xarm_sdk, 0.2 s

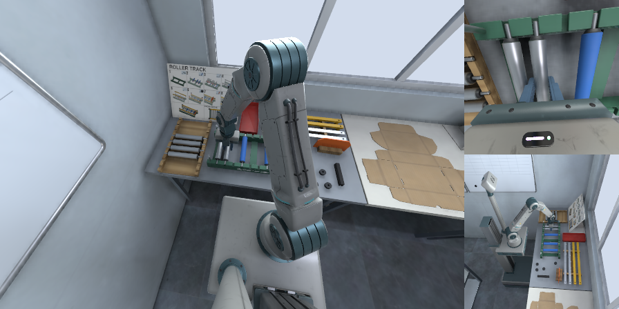R 447 247 48, 0 0 -100, 0 -100 0, 27. Base. Camera -8 160 731, 52 7 -85, 14 -99 0
arm.set_servo_cartesian([447.4, 246.5, 47.7, 180.0, -0.1, 0.1])
arm.set_gripper_position(209)
base.move(0.0, 0.0, 0.0)

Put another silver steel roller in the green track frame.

arm.set_servo_cartesian([447.2, 246.7, 47.6, 180.0, -0.1, 0.1])
arm.set_gripper_position(325)
